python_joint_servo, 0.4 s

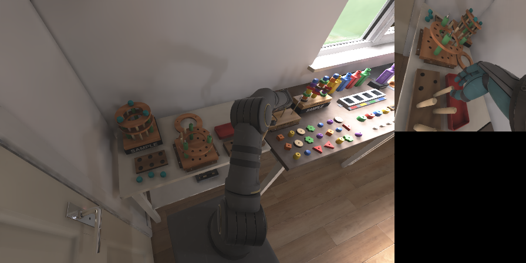R joints 22 48 -39 81 65 83 -127, 436 -270 149, 0 0 -100, 64 76 0, 20, tips 13 23 104, 20 56 105, 5 56 105. Torso joints 576. Base. Camera 12 132 745, 61 -22 -76, -34 -94 0
arm.servo_j([0.392, 0.835, -0.680, 1.410, 1.129, 1.444, -2.217])
arm.gripper.move(0.020)
arm.move_thumb(0.013, 0.023, 0.104)
arm.move_index(0.020, 0.056, 0.105)
arm.move_middle(0.005, 0.056, 0.105)
torso.move(0.576)
base.move(0.000, 0.000, 0.000)

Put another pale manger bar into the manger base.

arm.servo_j([0.405, 0.888, -0.648, 1.426, 1.153, 1.387, -2.265])
arm.gripper.move(0.018)
arm.move_thumb(0.013, 0.024, 0.104)
arm.move_index(0.020, 0.054, 0.104)
arm.move_middle(0.005, 0.054, 0.104)
